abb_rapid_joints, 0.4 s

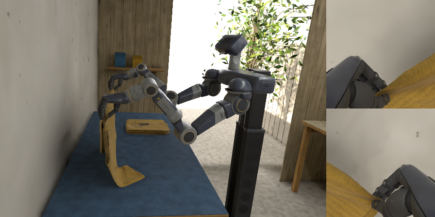R joints -15 78 53 71 -21 -71 -41, 723 -300 1168, 44 0 -90, 90 0 44, 0, tips 16 36 125, 22 50 126, 5 52 126, -12 47 122, -28 49 110. L joints 12 65 6 71 11 -74 -15, 721 317 1167, 44 0 -90, -90 0 -44, 0, tips 15 -31 123, 21 -46 124, 3 -45 124, -12 -47 122, -27 -49 109. Torso joints 604. Base. Camera 619 1414 1494, -14 -96 -25, -99 12 7
T_ROB_R: MoveAbsJ [-14.7,78.1,52.7,71.1,-21.3,-71.2,-40.7], vmax, fine, tool0;
T_ROB_R: g_MoveTo 0.2;
T_ROB_R: Set_thumb [16.2,35.8,124.7];
T_ROB_R: Set_index [22.1,50.3,125.7];
T_ROB_R: Set_middle [4.6,51.7,126.3];
T_ROB_R: Set_ring [-12.4,46.8,122.0];
T_ROB_R: Set_little [-27.6,49.2,109.5];
T_ROB_L: MoveAbsJ [11.9,64.9,5.9,70.5,10.7,-74.0,-14.7], vmax, fine, tool0;
T_ROB_L: g_MoveTo 0.0;
T_ROB_L: Set_thumb [15.2,-30.9,123.2];
T_ROB_L: Set_index [21.3,-46.5,124.4];
T_ROB_L: Set_middle [2.8,-45.3,124.4];
T_ROB_L: Set_ring [-12.4,-47.3,121.9];
T_ROB_L: Set_little [-27.3,-48.9,109.4];
Set_torso [603.6];
Set_base [0.0,0.0,0.0];

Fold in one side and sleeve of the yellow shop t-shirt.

T_ROB_R: MoveAbsJ [-14.8,82.0,49.9,67.2,-21.4,-67.0,-37.6], vmax, fine, tool0;
T_ROB_R: g_MoveTo 0.0;
T_ROB_R: Set_thumb [19.7,72.6,106.1];
T_ROB_R: Set_index [18.8,29.6,115.7];
T_ROB_R: Set_middle [5.0,39.8,119.7];
T_ROB_R: Set_ring [-12.4,46.7,122.0];
T_ROB_R: Set_little [-27.1,49.4,109.4];
T_ROB_L: MoveAbsJ [13.1,71.5,6.6,64.3,12.1,-69.3,-16.2], vmax, fine, tool0;
T_ROB_L: Set_thumb [19.0,-63.3,109.0];
T_ROB_L: Set_index [18.4,-28.9,115.1];
T_ROB_L: Set_middle [5.2,-37.3,119.7];
T_ROB_L: Set_ring [-12.4,-47.2,121.9];
T_ROB_L: Set_little [-27.2,-48.9,109.4];
